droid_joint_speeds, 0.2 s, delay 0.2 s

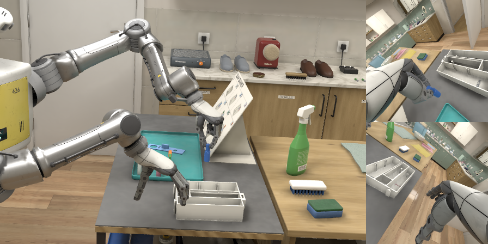R joints 74 43 -48 85 -118 75 -149, 711 -62 135, 2 1 -100, 93 37 2, 104, tips 9 -10 133, 25 112 135, 7 113 135, -11 113 131. L joints 105 78 -112 113 63 -44 71, 699 321 151, 4 0 -100, -100 3 -4, 0, tips 17 -39 134, 18 -62 135, 7 -48 68, -11 -46 60. Torso joints 645. Base. Camera 1211 -1120 760, -37 87 -33, 91 41 6

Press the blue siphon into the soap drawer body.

[0.00, 0.00, 0.00, 0.00, 0.00, 0.00, 0.00, 0.00, 0.000, 0.000, 0.000, 0.000, 0.000, 0.000, 0.000, 0.000, 0.000, 0.000, 0.000, 0.000, -0.04, -0.53, 0.12, -0.64, 0.73, 0.31, -1.02, 1.00, 0.000, 0.000, 0.000, 0.000, 0.000, 0.000, 0.000, 0.000, 0.000, 0.000, 0.000, 0.000, 0.000, 0.000, 0.000, 0.00]
